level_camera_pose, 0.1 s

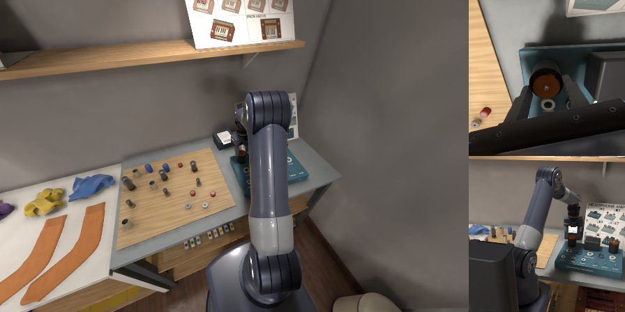R 41 592 608, 0 100 0, 85 0 53, 52. Base. Camera 1567, 0 72 70, 100 0 0
R510648402500600500585500553052 B500500500

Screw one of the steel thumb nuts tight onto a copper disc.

hold
